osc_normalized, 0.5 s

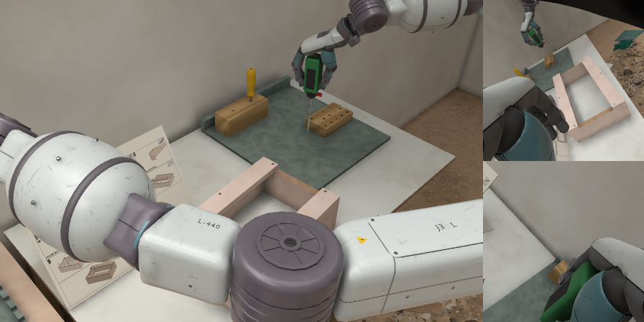R 694 -308 309, 1 0 -100, 100 10 2, 35, tips 22 29 153, 34 85 155, 9 85 154. L 749 474 406, 0 0 -100, 8 100 0, 51, tips 21 -22 153, 30 -93 155, 6 -93 155. Base. Camera 190 902 1078, 40 -66 -63, -85 -52 0

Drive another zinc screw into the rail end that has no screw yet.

[0.094, 0.712, 0.086, 0.000, 0.000, 0.000, 0.66, 0.000, 0.000, 0.000, 0.000, 0.000, 0.000, 0.000, 0.000, 0.000, 0.000, 0.000, 0.000, 0.000, 0.000, 0.000, 0.14, 0.000, 0.000, 0.000, 0.000, 0.000, 0.000, 0.000, 0.000, 0.000, 0.000, 0.000, 0.000]
